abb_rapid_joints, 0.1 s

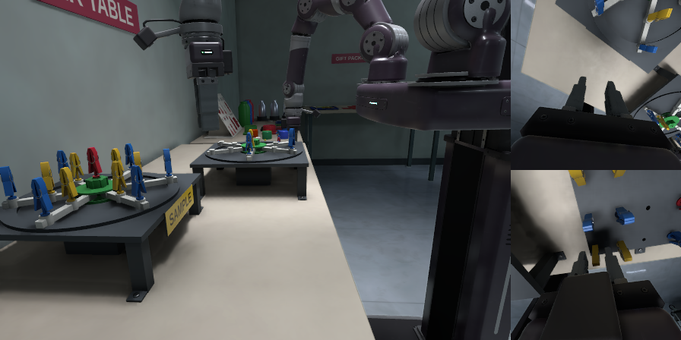R joints 44 32 43 93 0 12 -44, 303 -420 54, 0 0 -100, 0 -100 0, 34. L joints 6 5 62 58 0 56 -164, 473 233 234, -1 0 -100, 37 -93 0, 36. Torso joints 729. Base. Camera 347 750 291, 9 -96 -27, -100 -8 -3
T_ROB_R: MoveAbsJ [43.7,31.6,43.1,93.4,0.5,11.9,-43.9], vmax, fine, tool0;
T_ROB_R: g_MoveTo 33.7;
T_ROB_L: MoveAbsJ [6.2,4.8,61.6,57.8,0.1,56.1,-164.3], vmax, fine, tool0;
T_ROB_L: g_MoveTo 36.4;
Set_torso [728.6];
Set_base [0.0,0.0,0.0];

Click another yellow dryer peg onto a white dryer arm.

T_ROB_R: MoveAbsJ [43.6,31.6,43.1,93.5,0.4,11.9,-43.7], vmax, fine, tool0;
T_ROB_R: g_MoveTo 0.0;
Set_base [0.1,0.1,0.0];
